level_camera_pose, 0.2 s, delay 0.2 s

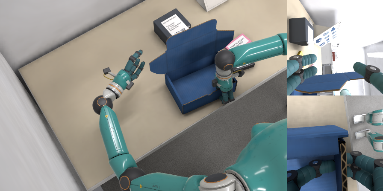R 182 1511 794, 3 100 -9, 39 -9 -92, 0, tips 0 -7 127, 12 8 129, -12 9 129. L -126 1322 872, 57 -2 82, 9 -99 -9, 60, tips 0 39 138, 12 -38 139, -12 -38 139. Base. Camera 2315, -8 88 47, 100 9 0
R545878448503600491539491408000t500500500i500500500m500500500 L468830468557498582509401491060t500500500i500500500m500500500 B500500500

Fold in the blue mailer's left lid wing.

R547880449504599490538489408000t500513491i500487494m500487493 L477830468556498583508401492060
